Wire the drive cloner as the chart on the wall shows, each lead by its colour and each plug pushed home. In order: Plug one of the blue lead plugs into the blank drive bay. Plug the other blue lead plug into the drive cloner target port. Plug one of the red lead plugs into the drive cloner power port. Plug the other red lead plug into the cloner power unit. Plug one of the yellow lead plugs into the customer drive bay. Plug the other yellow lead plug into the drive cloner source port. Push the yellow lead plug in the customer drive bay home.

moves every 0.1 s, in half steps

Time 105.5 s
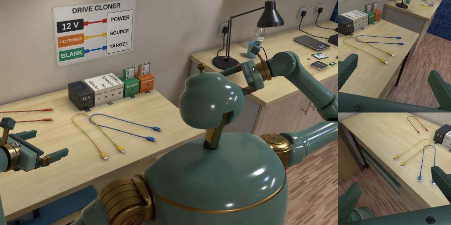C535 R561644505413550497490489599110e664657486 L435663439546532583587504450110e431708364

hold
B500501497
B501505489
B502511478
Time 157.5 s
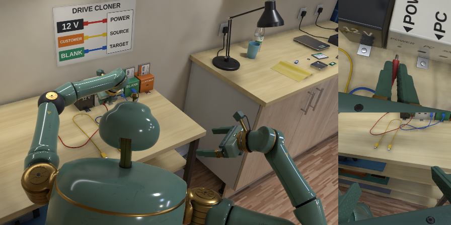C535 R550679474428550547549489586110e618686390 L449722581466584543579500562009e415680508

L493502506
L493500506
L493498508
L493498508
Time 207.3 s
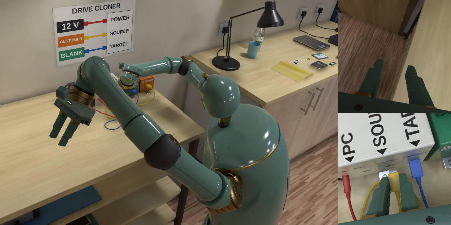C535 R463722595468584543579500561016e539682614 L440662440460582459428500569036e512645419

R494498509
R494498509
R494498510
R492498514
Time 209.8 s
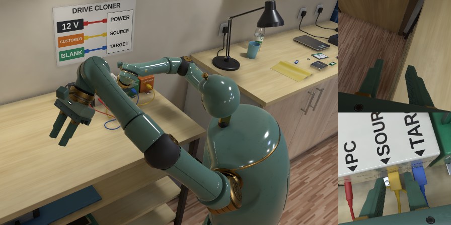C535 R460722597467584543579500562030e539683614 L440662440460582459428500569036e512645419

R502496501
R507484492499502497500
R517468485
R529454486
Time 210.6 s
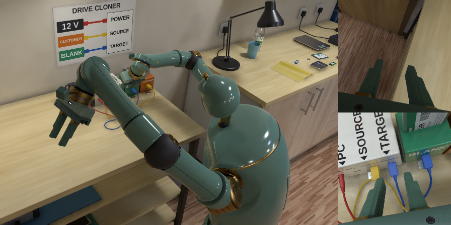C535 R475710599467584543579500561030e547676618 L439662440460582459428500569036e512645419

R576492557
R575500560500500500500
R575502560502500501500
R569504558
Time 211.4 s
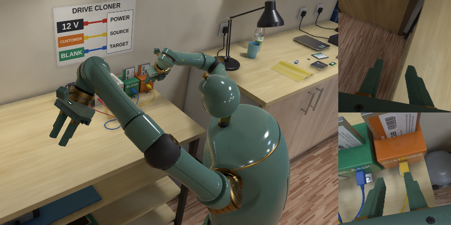C535 R500712621466584543579500561030e578687631 L440662440460582459428500569036e512645419

R526512528
R513506516
hold
R502498501
R503498499
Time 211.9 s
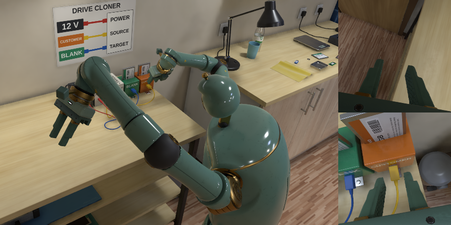C535 R502714624467584543579500561030e582689632 L440662440460582459428500569036e512645419

R502500501
R496514505
R492528510
R491534512
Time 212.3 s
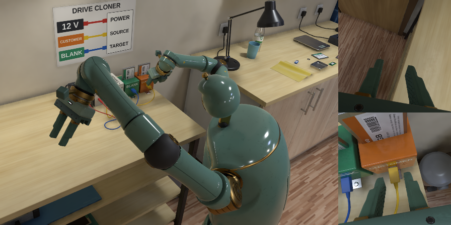C535 R501718626467584543579500561030e582690632 L439662440460582459428500569036e512645419

R492530510
R493524508
R495518507
R499510504
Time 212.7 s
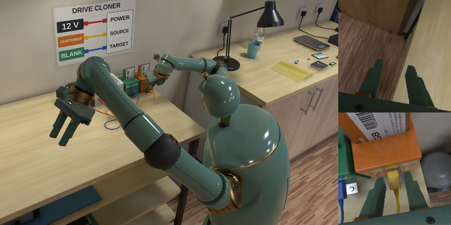C535 R500723627467584543579500561030e583692633 L440662440460582459428500569036e512645419

hold
hold
hold
R500498500499500502470
hold
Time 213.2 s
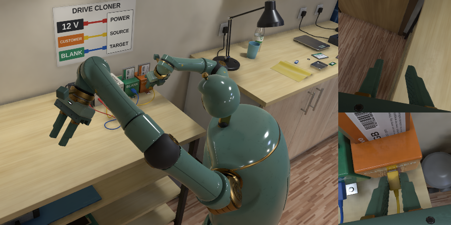C535 R500723627466584543579500561019e583692633 L440662440460582459428500569036e512645419

R501498498500500500500
hold
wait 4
R500498500
R497498503
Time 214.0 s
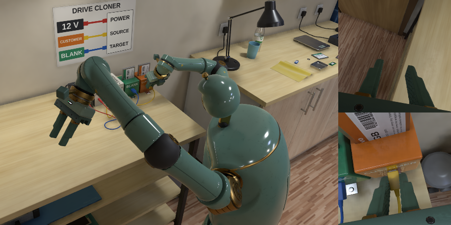C535 R500723627467584543579500561016e583692633 L440662440460582459428500569036e512645419

R494498509
R492498510
hold
R496500505
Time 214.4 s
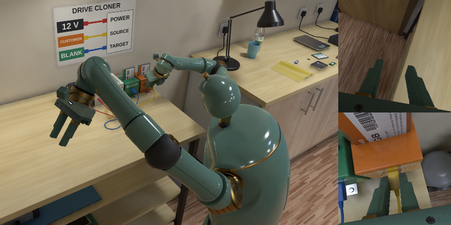C535 R499723628468585542579500561016e582692632 L440662440460582459428500569036e512645419

R499500502
R500500500
R501498498
hold
hold
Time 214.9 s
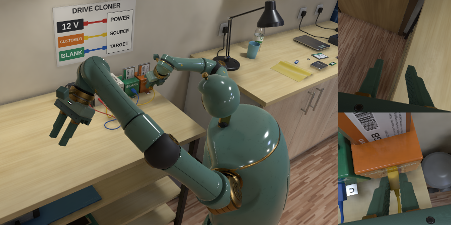C535 R499723628467584543579500561016e582692633 L439662440460582459428500569036e512645419

hold
R503498499500500500540
R503498499500500500540
R501498498500500500533
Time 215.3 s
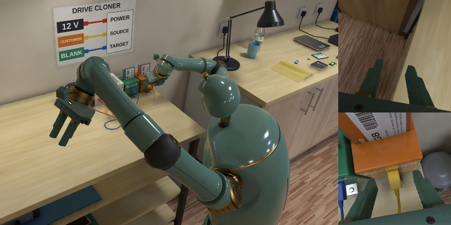C535 R499723627467584543579500561057e583692633 L440662440460582459428500569036e512645419

R500500500
hold
hold
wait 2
R503492497
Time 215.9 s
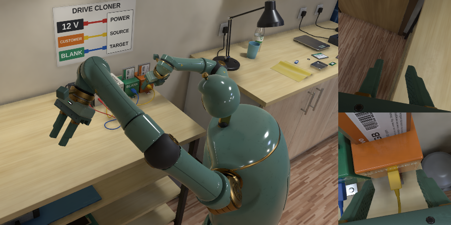C535 R499723628467584543579500561066e582692633 L440662440460582459428500569036e512645419

R508478490
R513462484
R518452477
R523444470
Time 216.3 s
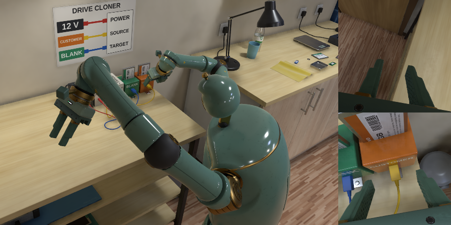C535 R502715624467584543579500561066e582690632 L440662440460582459428500569036e512645419

R529436464
R533428460500500500500
R535424456e497458492
R535424456
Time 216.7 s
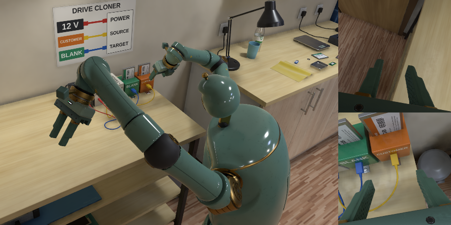C535 R509700616466584543579500561066e581684631 L440662440460582459428500569036e512645419

R532430457
R528442464498500499500
R520460476
R512476486
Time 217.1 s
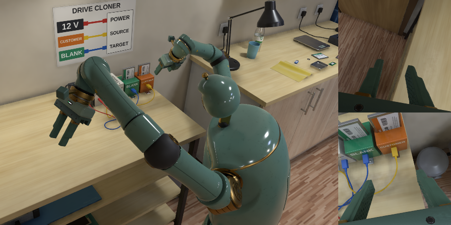C535 R514690609466584543579501561066e581677629 L440662440460582459428500569036e512645419

R507490494
R503496499
hold
hold
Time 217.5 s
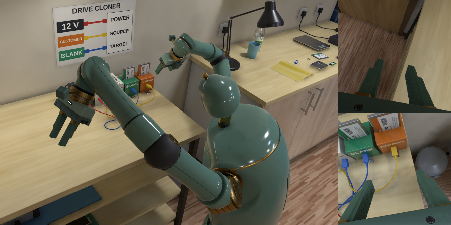C535 R514689609466584543579500561066e581676629 L440662440460582459428500569036e512645419

hold
hold
hold
hold
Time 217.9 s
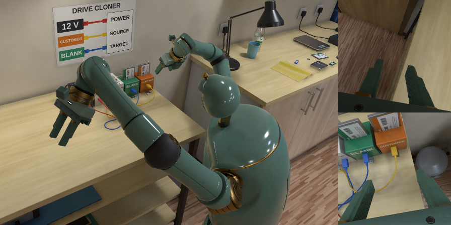C535 R514689609466584543579500561066e581676629 L440662440460582459428500569036e512645419

done
